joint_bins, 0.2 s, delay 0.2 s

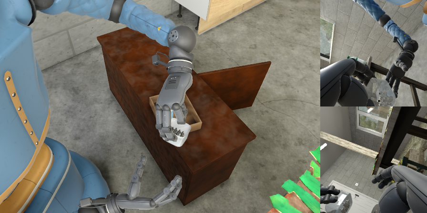R joints 30 9 -71 71 -126 -48 -114, 482 101 611, 25 90 35, 96 -27 0, 90, tips 16 -7 124, 28 100 125, 6 100 125, -17 100 121. L joints 32 54 -23 118 -82 58 102, 498 186 700, 38 -34 -86, 20 94 -28, 53, tips 17 -12 123, 27 -81 125, 6 -82 125, -13 -42 57. Torso joints 143. Camera 563 -186 1257, -17 60 -78, 96 29 1

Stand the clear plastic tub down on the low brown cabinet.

123 136 127 136 127 125 128 239 128 128 128 128 128 128 128 128 128 128 128 128 81 149 155 133 134 100 122 103 128 128 128 128 128 128 128 128 128 128 128 128 128
